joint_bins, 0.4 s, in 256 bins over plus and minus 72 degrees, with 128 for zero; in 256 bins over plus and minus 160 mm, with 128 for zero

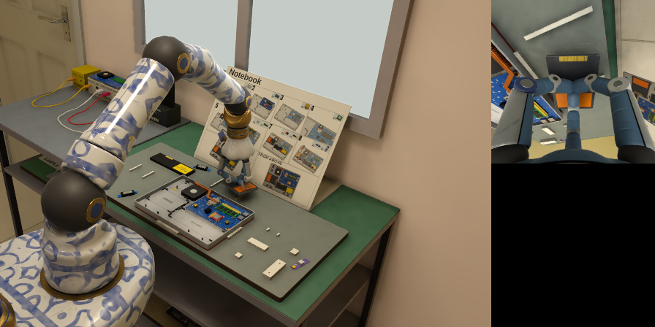R joints -9 49 -5 80 -3 52 58, 607 37 47, -1 -10 -99, 64 -76 7, 0, tips 0 -7 132, 6 3 132, -8 6 133. Torso joints 519. Base. Camera -360 -677 812, 70 50 -50, 61 -79 7

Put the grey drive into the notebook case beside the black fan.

133 119 140 140 118 126 88 0 128 128 128 128 128 128 128 128 128 128 128 128 128
